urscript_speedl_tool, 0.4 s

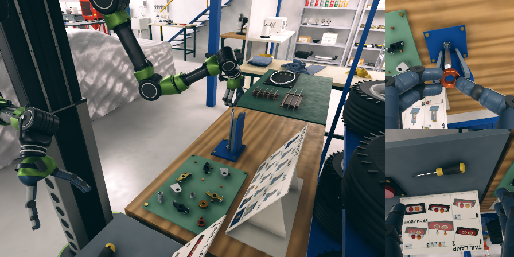R -354 502 464, 50 82 -29, 50 0 86, 126, tips 0 -75 146, 12 74 147, -12 74 147. L 193 444 1010, 3 100 2, 69 -4 72, 15, tips 0 16 129, 12 -17 131, -12 -16 131. Base. Camera 1581, 0 49 87, 100 -1 0

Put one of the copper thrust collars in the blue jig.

speedl(in_tool([0.000, -0.001, 0.000, 0.00, 0.00, 0.00]), a=5) # right
rq_move(0) # right
set_thumb([0.000, 0.000, 0.000]) # right
set_index([0.000, 0.000, 0.000]) # right
set_middle([0.000, 0.000, 0.000]) # right
speedl(in_tool([-0.001, -0.007, 0.030, 0.00, -0.06, 0.00]), a=5) # left
rq_move(254) # left
set_thumb([0.000, 0.000, 0.000]) # left
set_index([0.000, 0.000, 0.000]) # left
set_middle([0.000, 0.000, 0.000]) # left
set_base([0.000, 0.000, 0.000])
